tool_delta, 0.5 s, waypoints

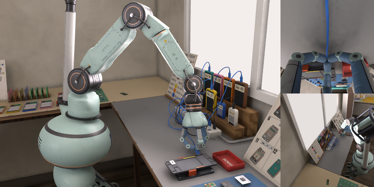R 195 497 875, 3 95 -31, 91 -15 -40, 3, tips 0 -10 131, 9 4 131, -7 4 129. Base. Camera 515, -1 29 96, 100 4 0

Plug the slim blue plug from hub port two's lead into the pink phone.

R493504476500500500497t500502500i497499499m500500501
